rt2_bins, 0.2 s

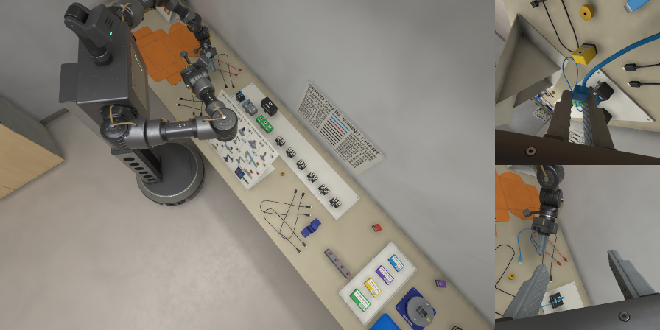R 409 166 1258, 31 83 -47, 68 15 72, 72. L 462 377 933, 20 -78 -59, 68 54 -49, 15. Base. Camera 405 -735 2284, 11 31 -94, 98 -17 6

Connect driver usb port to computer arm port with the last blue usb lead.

0 125 131 111 137 129 133 89 124 118 139 115 147 146 255 128 128 128
